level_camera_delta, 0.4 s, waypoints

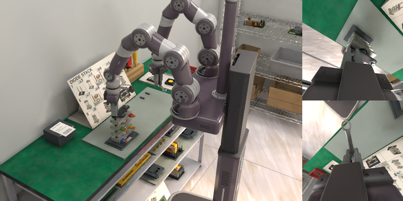R 36 1112 1863, 0 100 0, -89 0 -45, 13. L -182 1111 1578, 0 100 0, 14 0 99, 12. Base. Camera 1324, 0 55 83, 100 0 0

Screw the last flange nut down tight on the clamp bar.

R500500500500500500487 L501500499500600500488 B500500500
